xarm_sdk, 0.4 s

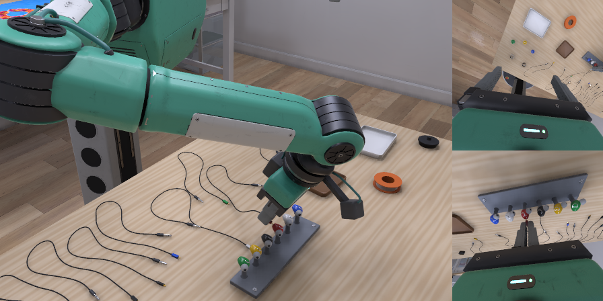R 465 -430 57, -40 15 -90, -34 -94 0, 4. L 501 -11 337, 0 0 -100, 0 -100 0, 110. Camera 572 -994 525, -26 81 -52, 95 31 0
right.set_servo_cartesian([464.9, -429.9, 56.6, -179.8, 25.4, -19.8])
right.set_gripper_position(31)
left.set_servo_cartesian([500.8, -11.4, 336.6, -179.9, 0.1, 0.0])
left.set_gripper_position(850)

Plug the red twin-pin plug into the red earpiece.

right.set_servo_cartesian([468.3, -431.2, 54.0, -179.9, 25.0, -20.0])
right.set_gripper_position(0)
left.set_servo_cartesian([501.2, -11.5, 336.4, -180.0, 0.1, 0.0])
